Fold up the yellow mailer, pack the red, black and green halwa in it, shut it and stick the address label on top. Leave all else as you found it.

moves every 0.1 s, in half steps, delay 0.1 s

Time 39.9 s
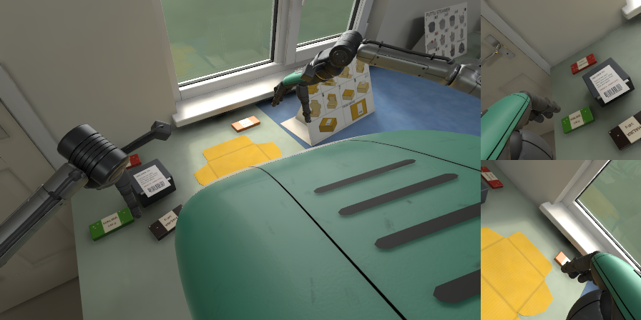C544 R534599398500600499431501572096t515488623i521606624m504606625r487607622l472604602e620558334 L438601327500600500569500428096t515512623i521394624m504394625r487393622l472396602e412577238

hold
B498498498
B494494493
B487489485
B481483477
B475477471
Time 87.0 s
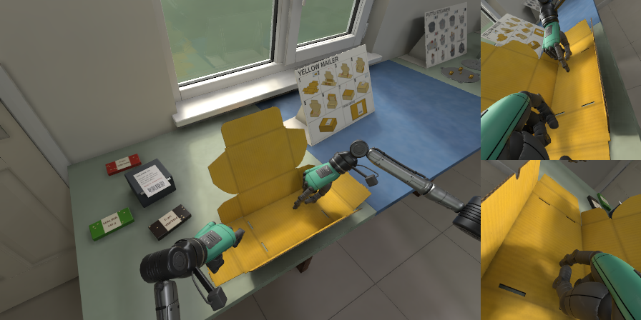C544 R554666369489599497405489471000t533578594i528610621m505540564r490538559l478538555e645633329 L488649317511599513432517429022t517479607i517427607m506457574r490459566l479461560e487631220

L449532518493538506500
Ri497472506 L455538517493538506500
L460546513493534506500
L474556509497522503500
Ri497473505 L485560506
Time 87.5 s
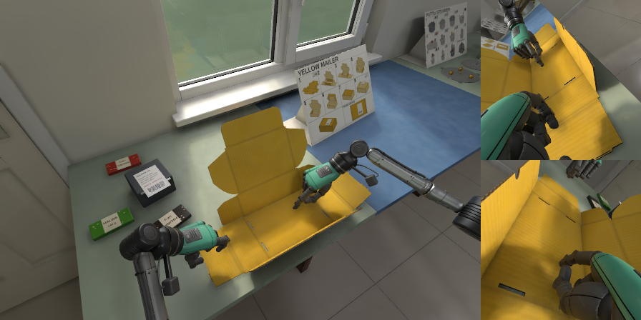C544 R554666369489599497405488471000t533578594i529610621m505540564r490538559l478538555e645633329 L477660320510599505413511452022t517479607i517427607m506457574r490459566l479461560e487626236

L495554504
L499540502
Ri497473505 L499522502
hold
hold
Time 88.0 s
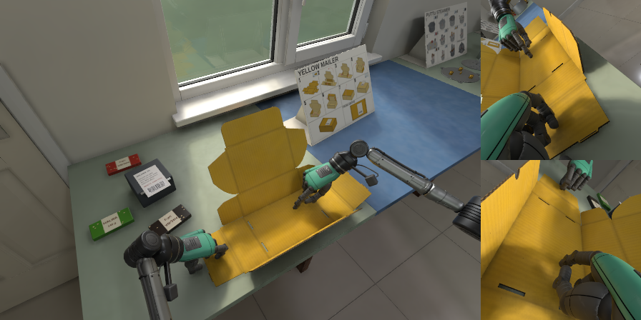C544 R554666369489599497405488471000t533578594i529610621m505540564r490538559l478538555e645633329 L477668320509599506413511452021t517478606i517427607m506457574r490459566l479461560e488628237

hold
L504504507
L507504511
L509502512
L509502512
hold
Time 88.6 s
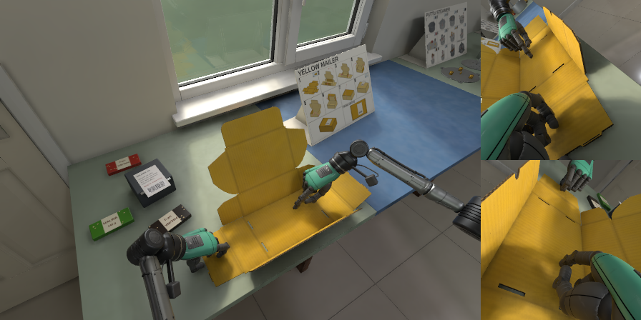C544 R554666369489599497405488471000t533578594i529610622m505540564r490538559l478538555e645633329 L478668321509599505413510452022t517479606i517427607m506457574r490459566l479461560e489628238

hold
hold
L504504505
L506504507
hold
hold
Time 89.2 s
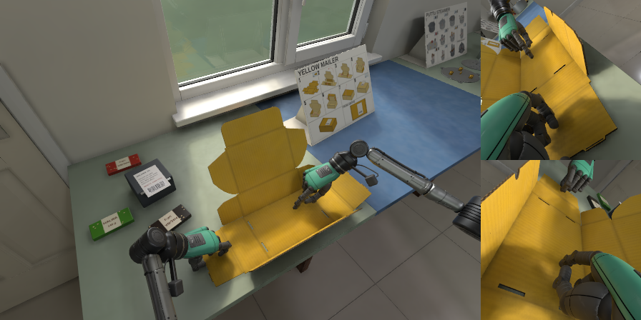C544 R554666369489599497405488471000t533578594i529609622m505540564r490538559l478538555e645633329 L479668322509599506413510452023t517480607i517427607m506457574r490459566l479461560e489628238

hold
Ri497474505 L505498505
L508492506
L508484508
L508478508t500497499
L508472508
L511468509t499496498
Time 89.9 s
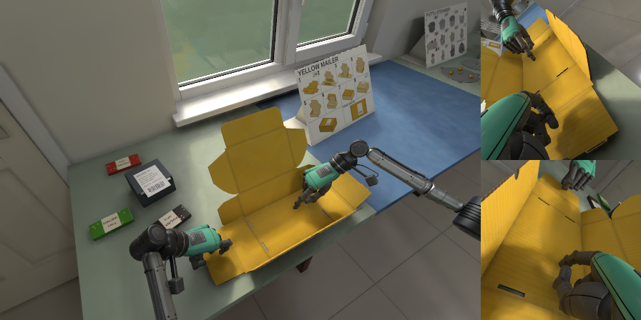C544 R554666369489599497405488471000t533578594i529609622m505540564r490538559l478538555e645633329 L480664322509599505413510452025t517482608i517427607m506457574r490459566l479461560e488628238

L516466512t499495497
L521466515
Ri497475504 L526470518t499494497
L528472519
Ri497476504 L533476522t500494498
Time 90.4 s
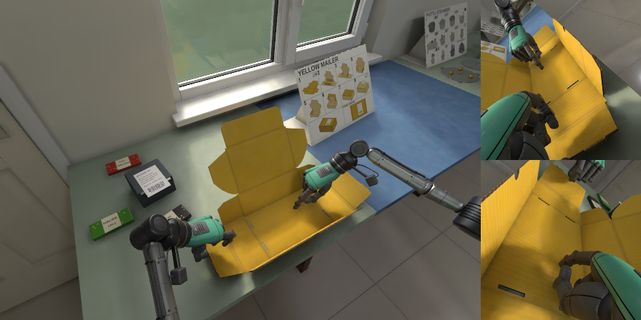C544 R554666369489599497405488471000t533578594i528608622m505540564r490538559l478538555e645633329 L483655324509599506413511452023t516480606i517427607m506457574r490459566l479461560e488626239

L531480523t500499500
L531484521t501502501
Ri497476505 L528490519t500503502
L518496514
L506498507
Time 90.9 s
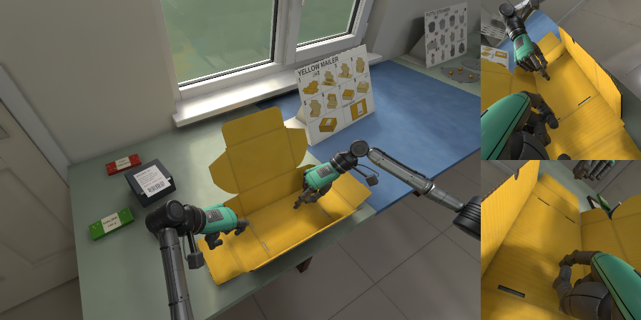C544 R555666369489599497405488471000t533578594i528609621m505540564r490538559l478538555e645633329 L492650329509599505413511452021t517478606i517427607m506457574r490459566l479461560e490627242

L479486493498500501500
Ri497477505 L460472476497498503500
L467470447498490501500
L487478421501482498500
L497484407501478498500
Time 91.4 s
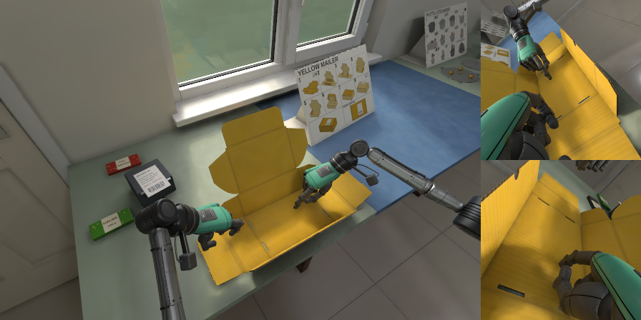C544 R555666369489599496405488471000t533578594i529609621m505540564r490538559l478538555e645633329 L486645321508600505415510448021t516478606i517427607m506457574r490459566l479461560e486626232

L499484405501476498500
Ri498478505 L499484407501476496500
L501486415500478494500
L502492448501488496500
L501498481499496498500
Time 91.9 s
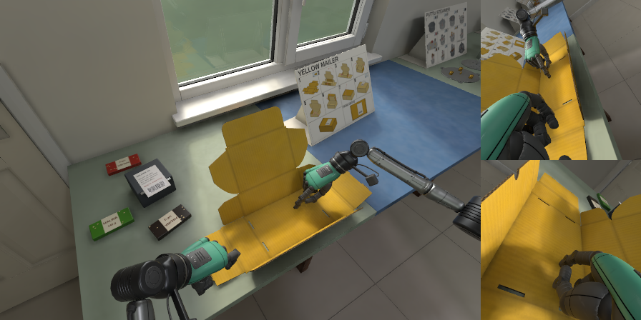C544 R555666369489599497405488471000t533578594i529609622m505540564r490538559l478538555e645633329 L486640297509599510428514432021t516478606i517427607m506457574r490459566l479461560e486626205

Ri498479505
hold
hold
Lt513494503i499492504m500500506r500501501
Lt537476501i501467508m499489531r500500517l500501504
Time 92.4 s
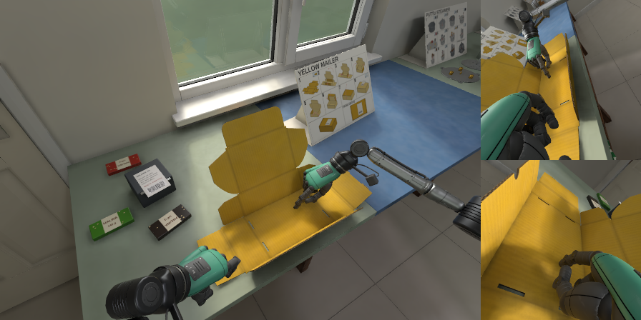C544 R555666370489599497405488471000t533578594i529609622m505540564r490538559l478538555e645633329 L487640296510599510428514432021t516478606i517427607m506457574r490459566l479461560e486626204

Lt549456490i502444499m497447551r497474548l497492529
Lt539441475i506445489m498403530r492422547l487459544
Ri497479505 Lt509439466i508462482m499401497r493402517l478424525
Lt490456474i508485489r496423488l481429502
Lt489478485i506494495m501486490l491461489
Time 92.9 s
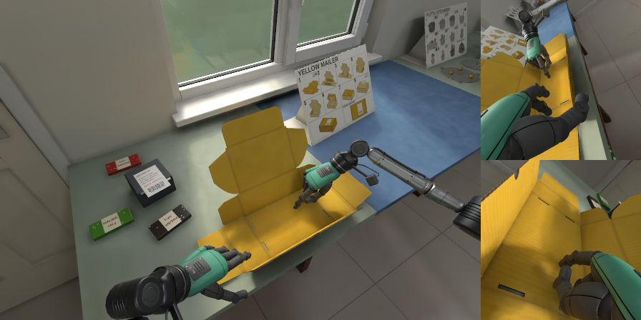C544 R555666369489599497405488471000t533578594i529609622m505540564r490538559l478538555e645633329 L487640296510599510428514432036t570411582i522361601m504358613r483378615l461408604e486626204

Ri497480505 Lt493495499i503501502m501509506r500489491l499490493
Lt496508511i503508508m501550521r501522513l501505503
Lt489515517i502522518m501594498r505577513l509541512
Ri498480504 Lt479520517i502525518m501594457r507601475l518573489
Lt476515509i501519512m500560442r506576442l518568460
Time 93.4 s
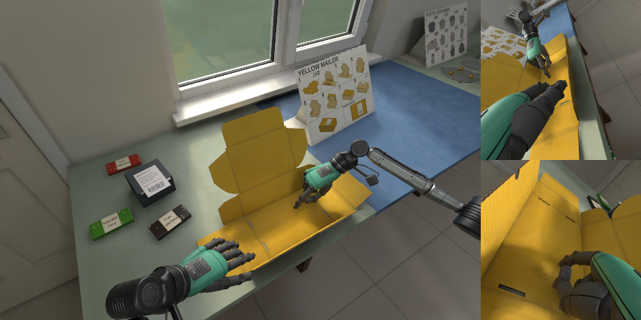C544 R555666369489599497405488471000t533578594i529609622m505540564r490538559l478538555e645633329 L487640296510599510428514432000t552408588i528372611m506424622r486409621l462409603e486626204

Lt484508503i501510505l515535451
Lt493504501i500507503l507505471
Lt499503500m500500493r500499494l501500493
Lt501503501m500499495r500499498l500500498
Lt500507507i498501501m500499497l500500498
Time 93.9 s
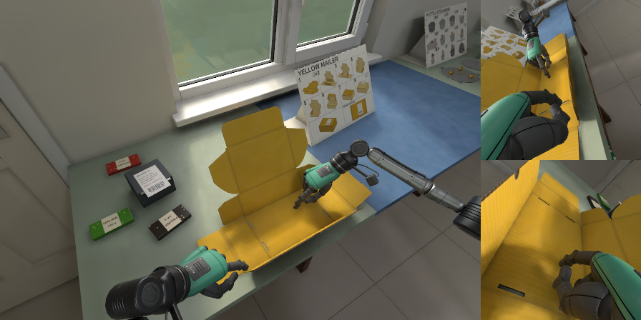C544 R555666369489599497405488471000t533578594i529609621m505540564r490538559l478538555e645633329 L487640296510599510428514432000t533420594i529390621m505460566r490463560l479463557e486626204

Ri497481505 Lt500529524i493502501m500499502r500499500l500500499
Lt492559532i489503502m501498507r500499503l500499501
Lt486574524i490504502m501499507l501500501
Lt486563508i493503501m501499506r500498506l501500501
Lt488541497m500498504l501500502
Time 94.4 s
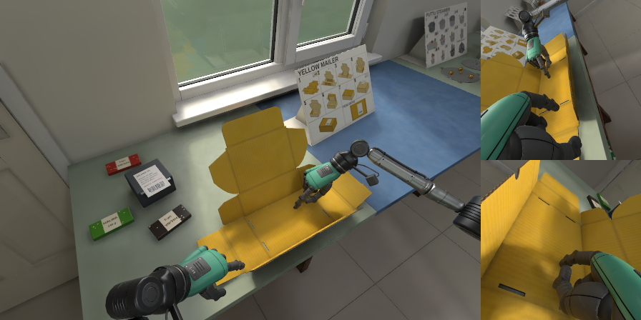C544 R555666369489599497405488471000t533578594i529610621m505540564r490538559l478538555e645633329 L487640296510599510428514432043t524483628i518393623m506458571r490461562l479462557e486626204

hold
Li499500500
Lr500500501l500499501
L497504505t499494501i499510502l500499501
L494510516500502500500t500488501i500516502
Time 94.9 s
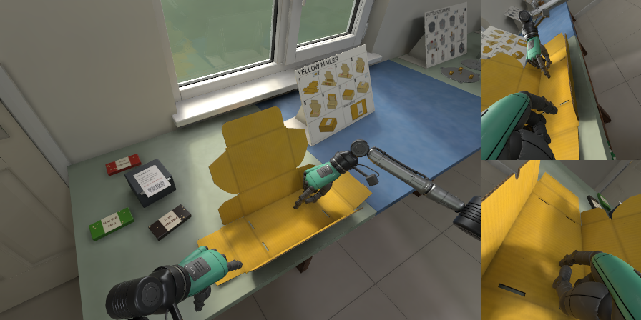C544 R555666369489599497405488471000t533578594i529610621m505540564r490538559l478538555e645633329 L487640296510599510428514432071t516512623i515394623m506457574r490460566l479462559e486626204

L493516527498506501500t500485500i500517496
Ri498481505 L492520531498508501500t500488496i500513491
L491520534498508501500t500489490i501511484
L491520534499506502500t500488484i501511487
L493520533499506502500t500490486i501510491
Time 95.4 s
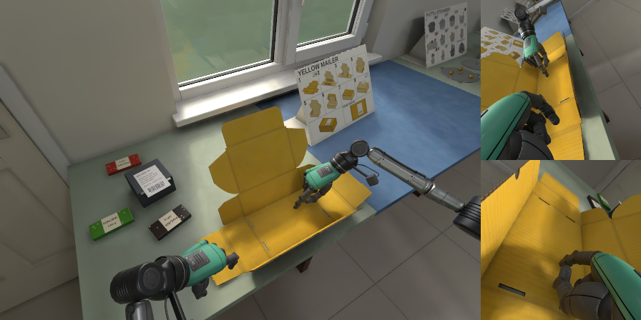C544 R555666370489599497405488471000t533578594i529610621m505540564r490538559l478538555e645633329 L485644302510599508425513436038t516491618i516420613m506457574r490460566l479461559e485627213

L492522531500508500500t500490491i500503497
L490520532500508500500t500496496i500503499
L488520530499508502500t500497499i500501500
L487522528499508502500
Ri498480504 L487522528498508501500t501496499i501505498m500500498r500500498l500499499
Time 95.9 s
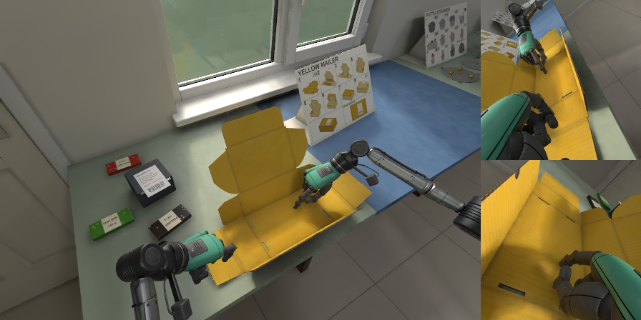C544 R555666370489599497405488471000t533578594i529610621m505540564r490538559l478538555e645633329 L483649310509599506420511441024t516481606i516427607m506457574r490460566l479461559e486628222

L487522528500506500500t501500500i500501500m500500501r499500500l500499500
L487522527501506502500t501497499i501504499m500500499r500500499l500500499
L484524525501508502500t500500501i500498501m500500501r500500501l500500501
L484524525500508500500
L482524526500508500500i499497501
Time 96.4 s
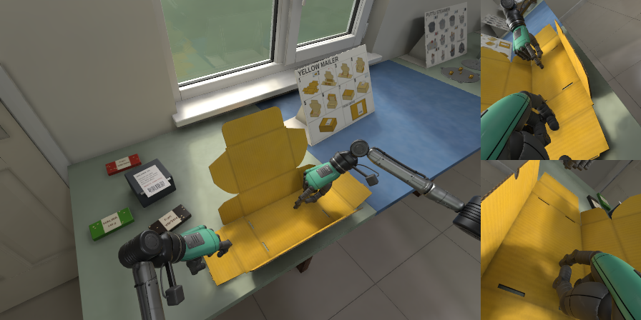C544 R555666370489599497405488471000t533578594i529609621m505540564r490538559l478538555e645633329 L480655316509599506416511447020t517478606i517429607m506457574r490460566l478461559e486627231

L482524524500508500500
Ri497480505 L482526519500508500500
L489538513
L494548508
Ri497481505 L497546503
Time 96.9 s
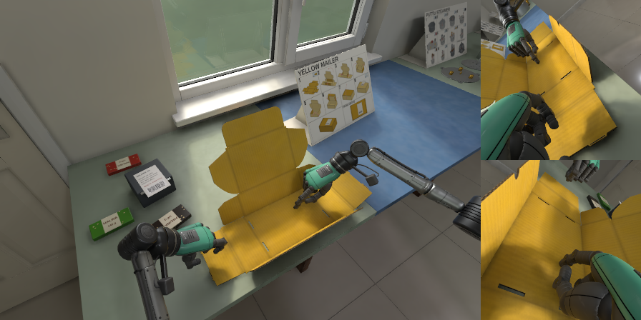C544 R555666370489599497405488471000t533578594i529610621m505540564r490538559l478538555e645633329 L476662320509599505413511452022t516479607i517427608m506457574r490460566l478461560e488627238

L499534502
L499518502
hold
hold
L505504505
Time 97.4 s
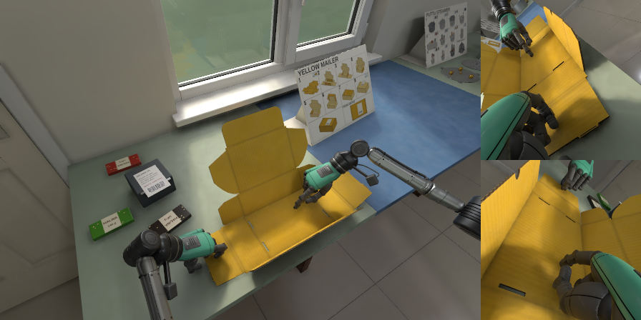C544 R555666369489599497405488471000t533578594i529610621m505540564r490538559l478538555e645633329 L476668320509599505413511452022t516479607i517427608m506457574r490460566l478461560e489628238

L511504509
Ri498480505 L516504512t500500499
L514504513
L508504508
hold
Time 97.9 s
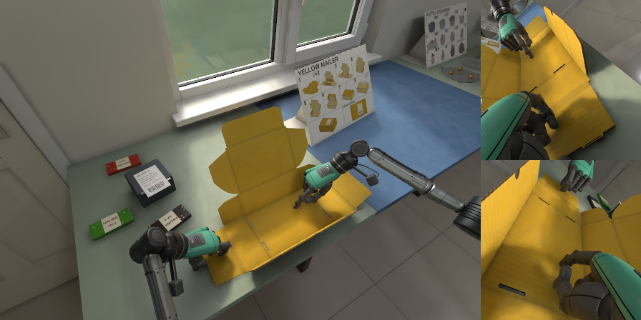C544 R555666370489599497405488471000t533578594i529610621m505540564r490538559l478538555e645633329 L479668322509599505413510452022t517479606i517427607m506457574r490460566l478461560e489629238

hold
L502502506t500500501
L504502505
L504502505
hold
Ri498481505
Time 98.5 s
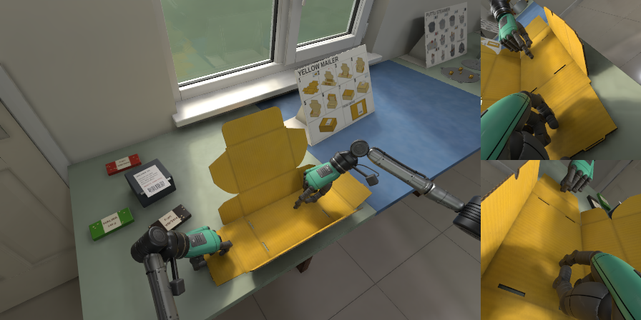C544 R555666370489599497405488471000t533578594i529610621m505540564r490538559l478538555e645633329 L480667322509599505413510452023t516480607i517427608m506457574r490460566l478461560e490629238

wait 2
L506502507
L508498506t500498499
L508492506
Ri497481505 L508488506
L508484508
Ri497482505 L508482508t501496498
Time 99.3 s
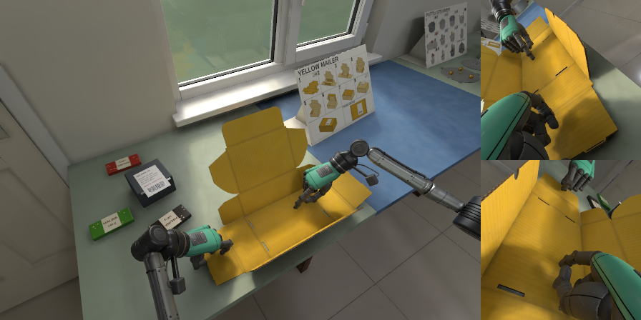C544 R555666370489599497405488471000t533578594i529609622m505540564r490538559l478538555e645633329 L480665322509599505413510452024t516481607i517427608m506457574r490460566l478461560e489629238

L511478509
L513474511t501495498
Ri498483504 L516472512t501495498
L518472514t501494498
Ri498484504 L523472516
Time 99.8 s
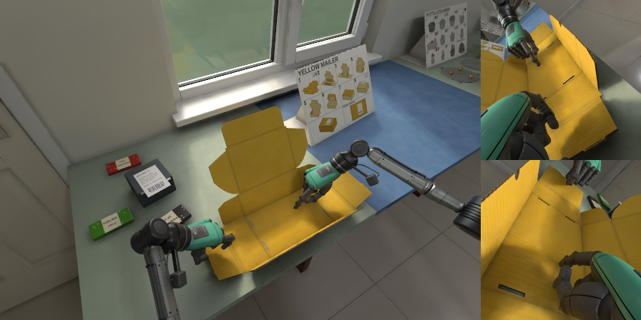C544 R555666369489599497405488471000t533578594i529609622m505540564r490538559l478538555e645633329 L482658323509599505413510452023t516480606i517427608m506457574r490460566l478461560e489627239

Ri498483504 L528472519
L533478522
L535482522
L535490522t501496500
L531496521t501497501
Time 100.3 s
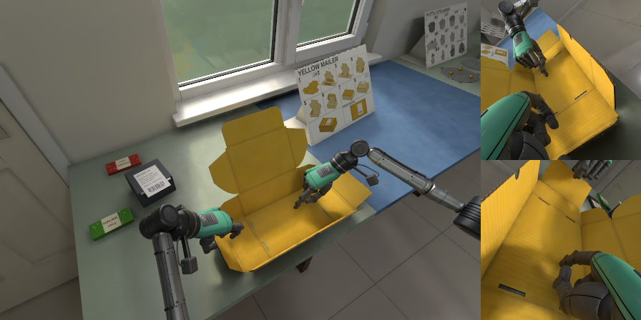C544 R555666370489599497405489471000t533578594i529610621m505540564r490538559l478538555e645633329 L489651327509599505413510452021t517478605i517427608m506457574r490460566l478461560e490627242

L521500515
L506498507
L479484493498500501500t500500501
L460470476499498502500
L467470447501490502500t499501501e474492445
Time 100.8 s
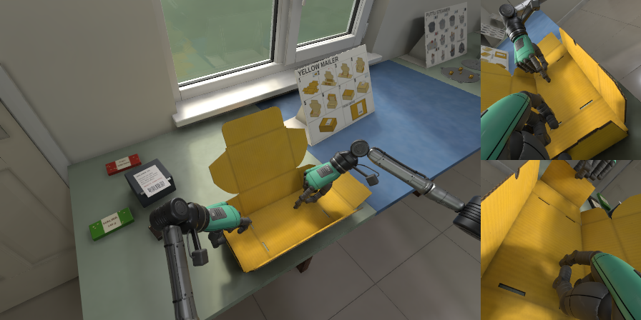C544 R555666370489599497405488471000t533578594i529610621m505540564r490538559l478538555e645633329 L490648328509600505413510452019t517476606i517427608m506457574r490460566l478461560e489626241

L487478421501482498500t499502500
L497484407501478496500
L499484407501476496500t500502500
L499484407501476496500
L499484415501478496500t500501500
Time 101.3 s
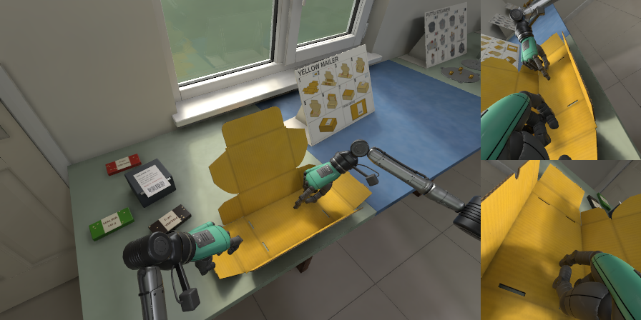C544 R555666370489599497405488471000t533578594i529610621m505540564r490538559l478538555e645633329 L487642306509599509423512437021t517478607i517427608m506457574r490460566l478461560e485627213

L500490446
L499498482499496498500
hold
hold
hold
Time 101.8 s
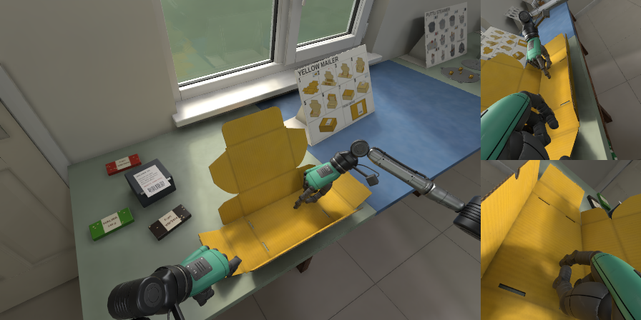C544 R555666370489599497405488471000t533578594i529610621m505540564r490538559l478538555e645633329 L487640296509599510428514432022t517479606i517427608m506457574r490460566l478461560e486626204

hold
hold
Ri498482504 L496502501
hold
hold
hold
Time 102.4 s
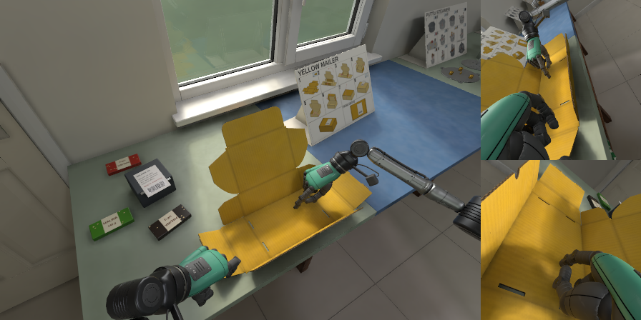C544 R555666370489599497405488471000t533578594i529610621m505540564r490538559l478538555e645633329 L487640296510599510428514432022t517479606i517427608m506457574r490460566l478461560e486626204

hold
Lt513493503i500493503m500500506r500500501
Ri497481505 Lt537475501i501472509m499490532r499500517l501501506
Lt549455490i505447501m497447551r496473548l497492530
Lt539441475i508443490m498402530r493421547l487458544
Lt509440466i508458481m499401496r493401517l479424524
L499502504t491458474i506483489r496423488l482428500
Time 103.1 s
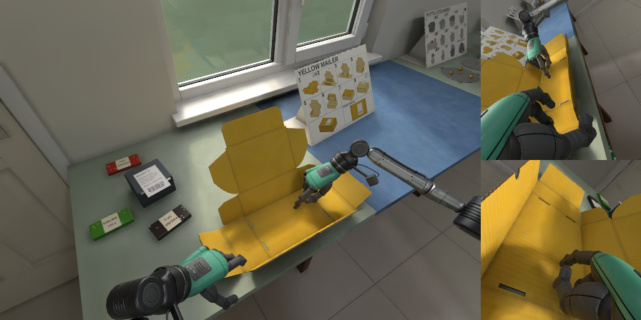C544 R555666369489599497405488471000t533578594i529610621m505540564r490538559l478538555e645633329 L487640296510599510428514432036t571430595i522369608m504387626r485414622l471442600e486626204

Lt489478485i503494494m501487491r499467482l492462489
Lt494495498i502502503m501508507r500490492l499490493
Lt495507510i502512511m501550522r501520512l500505504
Lt488515517i503520516m501594498r505577512l508541512
Ri498481506 Lt478520517i503522515m501594457r507602475l517574490
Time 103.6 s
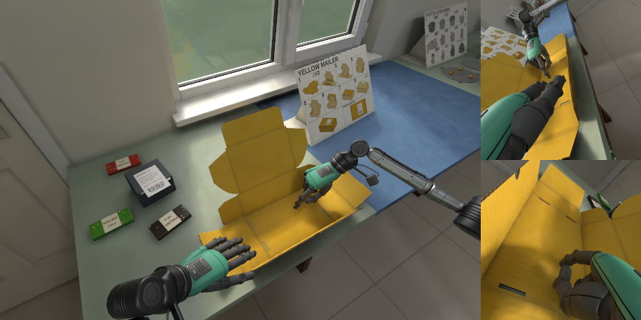C544 R555666369489599497405488471000t533578594i529610621m505540564r490538559l478538555e645633329 L487640296510599510428514432014t557402581i527366607m505380624r483370611l459388595e486626204

Lt478517512i502516509m500560442r506577442l518569460
Lt484508503l515536451
Ri498482505 Lt493502499i499507504m500502486l506506471
Lt499502500i499505503m500500493r500499494l499500490
L501508502m500499495r500499498l500499496
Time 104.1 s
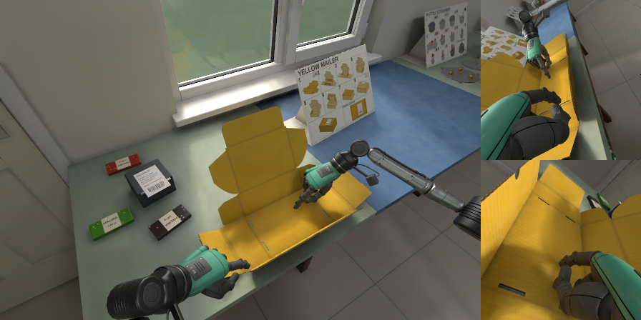C544 R555666370489599497405488471000t533578594i529610622m505540564r490538559l478538555e645633329 L487640296510599510428514432000t533419594i529387620m505461569r490463560l478463557e486626204

L518532499499496498500t500503501m500499496
Ri498483504 L537558498499494498500t500501500
L544572500498494501500t499500499
L538572508498494501500
Ri498482504 L528570527500502500500
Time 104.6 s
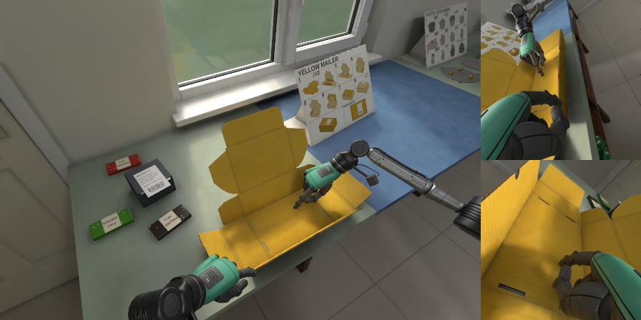C544 R555666370489599497405488471000t533578594i529610622m505540564r490538559l478538555e645633329 L494652296509599510431514429000t533422594i529390621m505460564r490462559l478462554e491631199

L515562546500510500500
L485538564500516500500
L461514577500520500500
L466498588502524499500
L492494591500524500500
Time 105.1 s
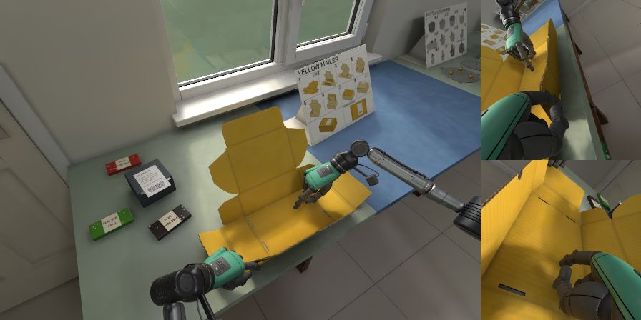C544 R555666370489599497405489471000t533578594i529610621m505540564r490538559l478538555e645633329 L493662310511599508423514438000t533422594i529390621m505460564r490462559l478462554e490634219

L519492586500522500500
L541492574500522500500
Ri497482504 L556500553500518500500
L565506532500512500500
L563512510
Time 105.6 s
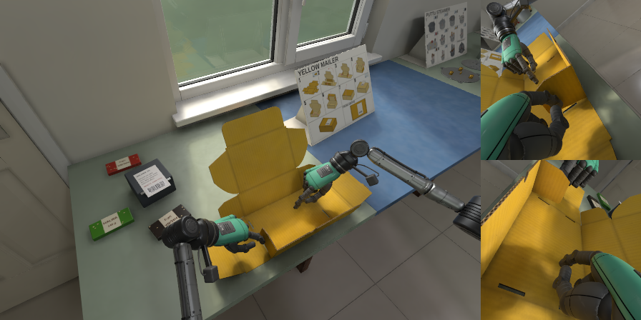C544 R555666370489599497405488471000t533578594i529610621m505540564r490538559l478538555e645633329 L502660327513599506412514454000t533422594i529392622m505460564r490462559l478462554e493633239

L553512496i500498499
Ri497481505 L531510493
L512506499i500497499
L502504501500500500500
L494502502500498500500
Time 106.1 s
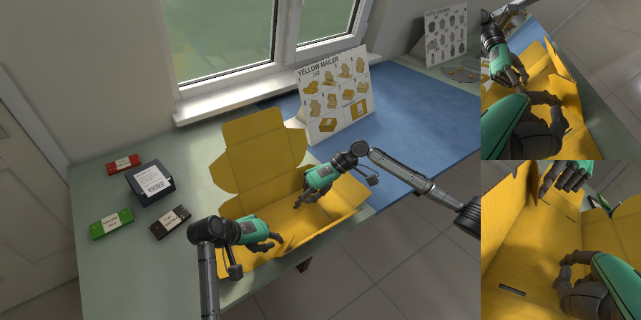C544 R555666369489599497405488471000t533578594i529610621m505540564r490538559l478538555e645633329 L511662327512599506412514455000t533422594i528390621m505460564r490462559l478462554e495636237

Ri498481505 L469496502500488500500
L442490499500478500500i501500500
L428492480500470500500i501501500
L426494464500468500500
L418496479500470500500i500501500
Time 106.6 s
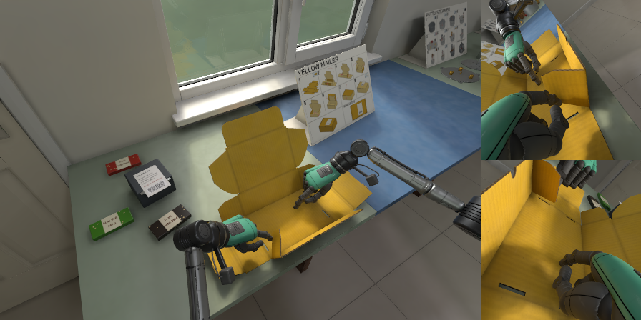C544 R555666370489599497405488471000t533578594i529610621m505540564r490538559l478538555e645633329 L500660324511599508421514441000t533422594i529389621m505460564r490462559l478462554e492635228

Ri497480506 L407494507500472500500
L401494525498474501500
L405496530498474501500
Ri498481505 L415502544500474500500
Ri498482505 L427508557500474500500
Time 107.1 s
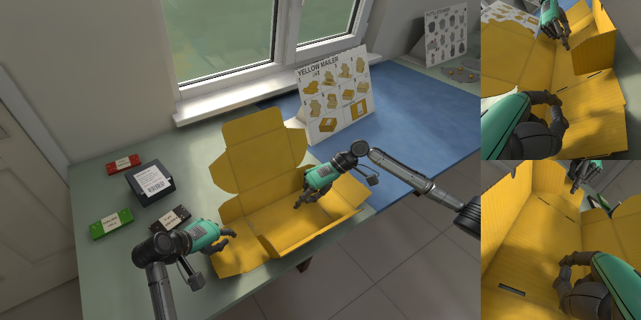C544 R555666370489599497405488471000t533578594i529610622m505540564r490538559l478538555e645633329 L476658327509599511438514423000t533422594i529390621m505460564r490462559l478462554e489630233

L442514570501476502500
L464516574501478502500
Ri498483504 L506514567501482502500
L544510548499486502500
L562510498
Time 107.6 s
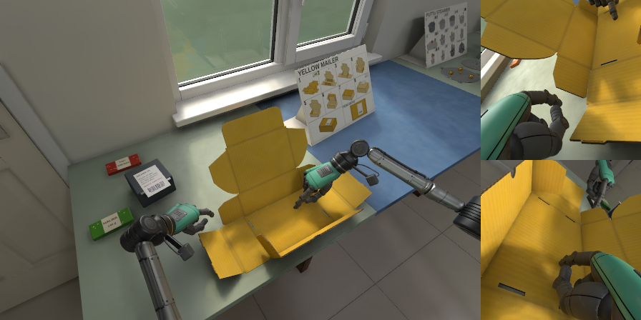C544 R555666370489599497405488471000t533578594i529610622m505540564r490538559l478538555e645633329 L468661343508599512453514413000t533422594i529390621m505460564r490462559l478462554e491627245

Ri497482504 L561506452501498502500
Ri497481504 L562500437
L564492455i501501501
L572486482
L578486505
